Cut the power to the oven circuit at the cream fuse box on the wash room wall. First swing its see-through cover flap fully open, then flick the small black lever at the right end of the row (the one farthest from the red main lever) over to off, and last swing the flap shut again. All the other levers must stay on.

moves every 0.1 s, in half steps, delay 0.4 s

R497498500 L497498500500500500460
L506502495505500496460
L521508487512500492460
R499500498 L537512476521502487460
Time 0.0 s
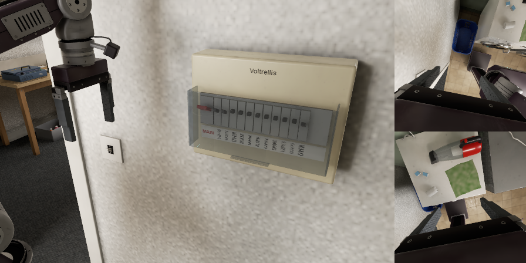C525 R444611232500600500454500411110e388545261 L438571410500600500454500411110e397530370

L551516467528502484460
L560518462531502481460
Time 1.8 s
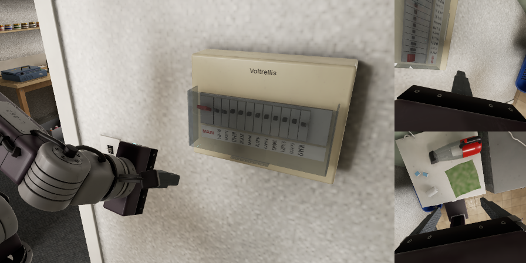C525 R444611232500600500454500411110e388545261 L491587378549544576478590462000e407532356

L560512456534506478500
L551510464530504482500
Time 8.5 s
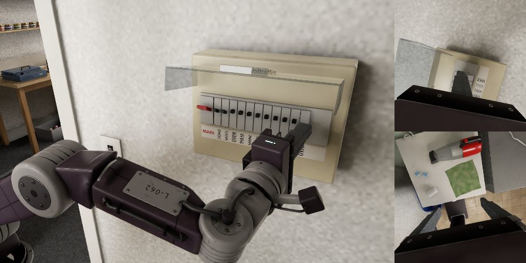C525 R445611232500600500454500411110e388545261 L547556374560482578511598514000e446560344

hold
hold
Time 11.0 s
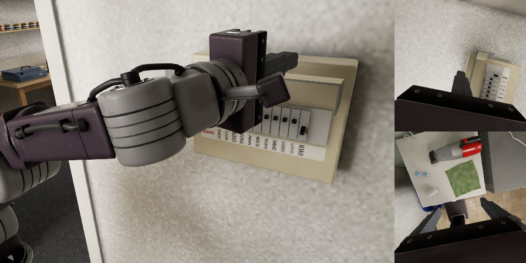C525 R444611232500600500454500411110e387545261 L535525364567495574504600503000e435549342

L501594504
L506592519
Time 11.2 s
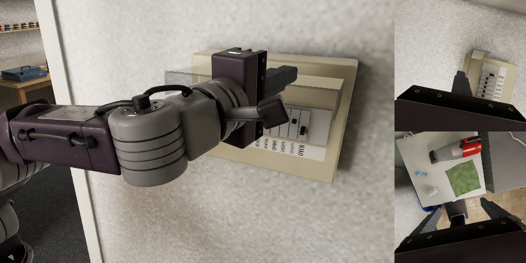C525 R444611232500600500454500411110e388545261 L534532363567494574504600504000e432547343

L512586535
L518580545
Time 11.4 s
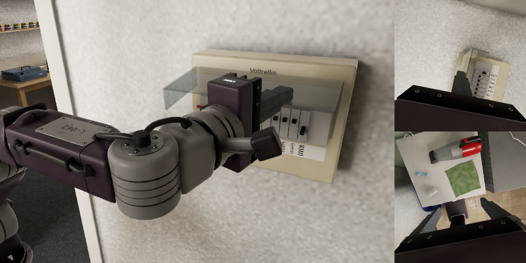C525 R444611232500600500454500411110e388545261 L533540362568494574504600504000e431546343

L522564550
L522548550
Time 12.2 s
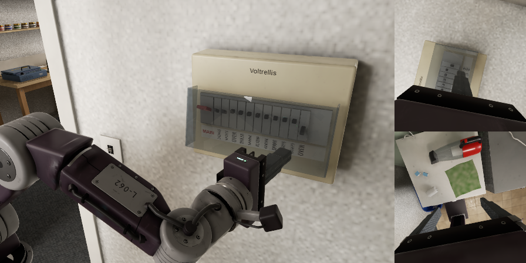C525 R445611232500600500454500411110e388545261 L541570376567495574504600504000e439551347

L485500489
L470502471500500500540
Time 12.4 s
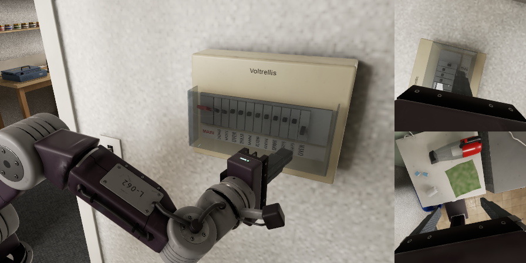C525 R444611232500600500454500411110e387545261 L541570377568495574504600504000e439551348

L450500448500500500540
L436502431500500500540
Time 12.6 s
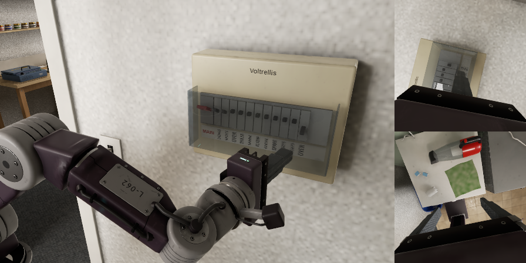C525 R444611232500600500454500411110e388545261 L541570377567495574504600504000e439551348

L430502425500498500540
L433502428500498500540
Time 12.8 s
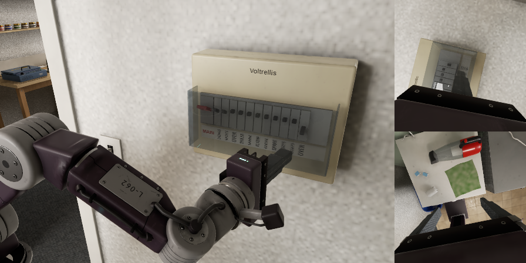C525 R445611232500600500454500411110e388545261 L540571376567495574504600504000e438550346

L445502442500498500540
L459502459500498500533
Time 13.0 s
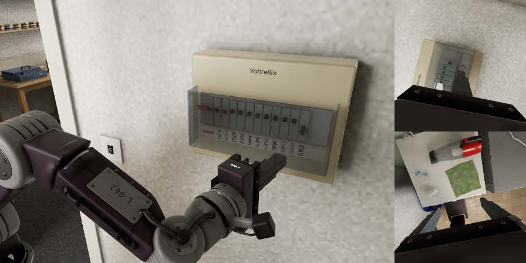C525 R445611233500600500454500411110e388545262 L534571370568495573504600504024e434548343

L477500480
L490498495
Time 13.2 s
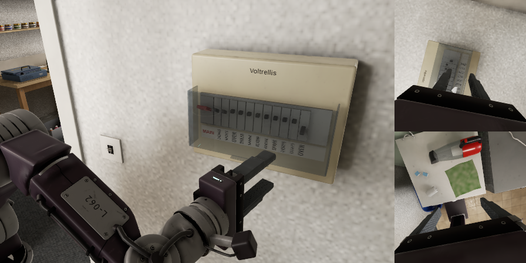C525 R444611232500600500454500411110e388545261 L527572362568495574504600504062e431547340

L496498501500500500500
hold
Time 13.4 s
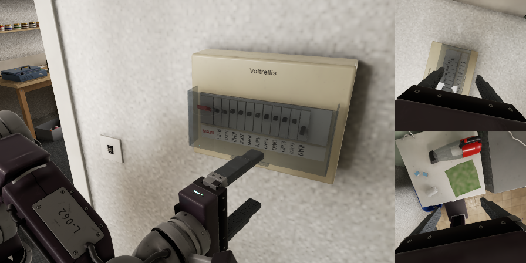C525 R444611232500600500454500411110e388545261 L522572356568495574504600504102e429547338

hold
hold
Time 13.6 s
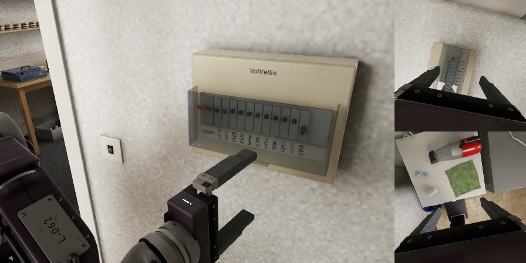C525 R444611232500600500454500411110e388545261 L520572354567495574503600504110e428547337

hold
L498500501
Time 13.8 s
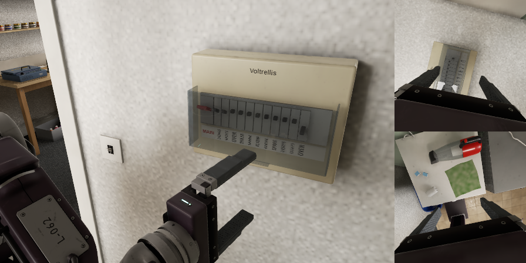C525 R444611232500600500454500411110e388545261 L520572354567495574503600504110e428546338

L500500503
hold
L498498501
hold
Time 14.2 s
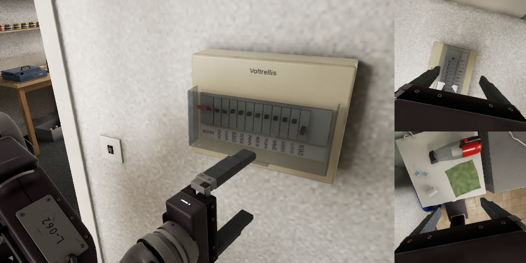C525 R444611232500600500454500411110e388545261 L520572354567495574503600504110e428547337

hold
hold
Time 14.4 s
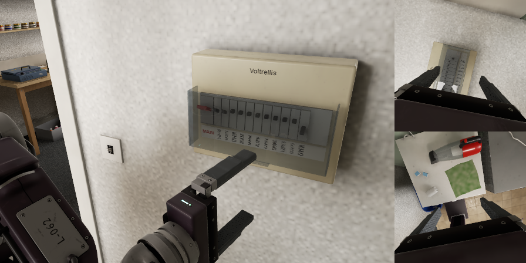C525 R444611232500600500454500411110e388545261 L520572354567495574503600504110e428547337

hold
hold
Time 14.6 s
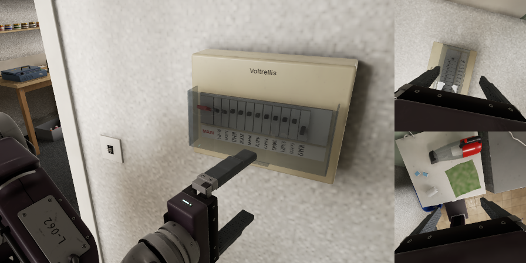C525 R444611232500600500454500411110e388545261 L520572354567495574503600504110e428547337

hold
hold
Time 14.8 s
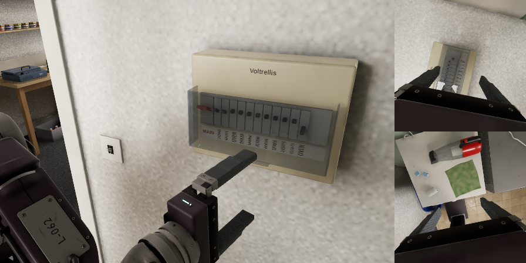C525 R444611232500600500454500411110e388545261 L520572354567495574503600504110e428547337

hold
hold
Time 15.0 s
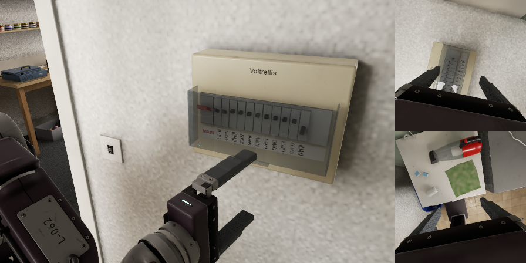C525 R444611232500600500454500411110e388545261 L520572354567495574503600504110e428547337

hold
hold
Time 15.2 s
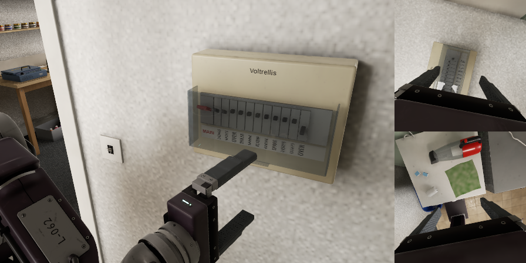C525 R444611232500600500454500411110e388545261 L520572354567495574503600504110e428547337

done
